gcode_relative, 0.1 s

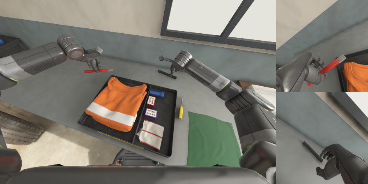R 610 -245 110, 9 -3 -100, 93 -36 10, 37, tips 16 24 123, 21 75 125, 4 77 125, -13 78 121, -28 80 110. L 564 261 177, 0 0 -100, -100 -5 0, 12, tips 16 -32 125, 22 -59 126, 4 -59 125, -13 -58 121, -28 -57 109. Base. Head 0 50. Camera 94 1 562, 60 0 -80, 0 -100 0

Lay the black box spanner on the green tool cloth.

T1 G91 G1 X11.7 Y-0.2 Z-5.5 A0.0 B0.3 C-1.5 S45.7
T2 G91 G1 X0.0 Y0.0 Z0.0 A0.0 B0.0 C0.0 S0.0
